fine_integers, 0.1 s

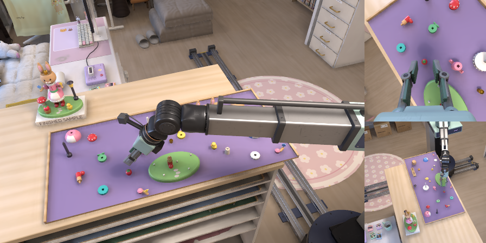R 891 -311 938, 52 -26 -82, -54 -84 -8, 33. Base. Camera 874 295 1669, -17 -68 -71, -96 28 -4
89141,-31109,93774,27767,-8470,9101,3287,0,0,0

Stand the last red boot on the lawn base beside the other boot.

95635,-31772,93466,25261,-12364,7741,3287,-3,1,-6
